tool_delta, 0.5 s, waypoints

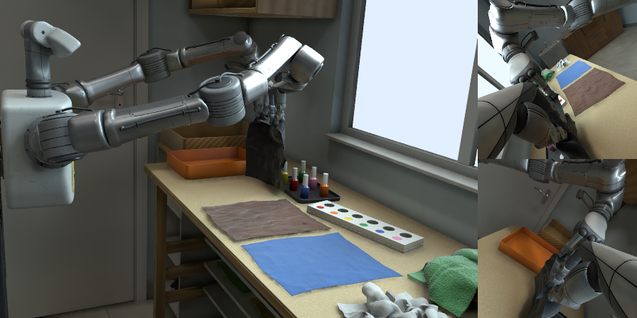R 128 277 1586, -6 99 12, -41 -14 90, 0, tips 17 40 135, 25 54 136, 7 54 137, -12 52 131. L 84 277 1684, 5 99 -13, -41 14 90, 0, tips 17 -42 135, 26 -54 136, 6 -54 137, -11 -51 132. Base. Camera 517, 1 25 97, 100 -5 0

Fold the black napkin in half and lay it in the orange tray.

R546497522503499500500t502520493i497491496m499493496r500500500 L546503521496500500500t502482493i497508497m499507496r500499500 B500500500
